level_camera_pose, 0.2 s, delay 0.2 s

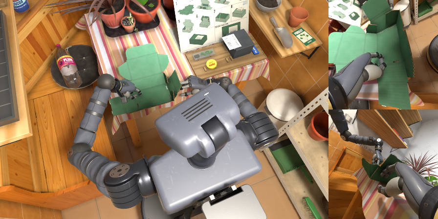R 82 1102 621, -77 63 -11, -64 -76 10, 33, tips 16 31 124, 23 78 127, 6 80 124, -10 40 60, -21 40 54. L -180 1097 585, -13 99 -11, -75 -17 -64, 0, tips 33 -78 94, 29 -109 121, 6 -40 64, -10 -38 59, -22 -37 55. Base. Camera 1880, 0 90 43, 100 0 0
R520775405423563489436424510033t500500500i500500500m500500500r500500500l500500500 L455774396487599489425483436000t500500500i500500500m500500500r500500500l500500500 B500500500

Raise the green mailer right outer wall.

R518774407428568489432427499051t499481501i501504499m500502501r500500506l500500503 L454777396484598486426479436000t500501500i498505502l500500501
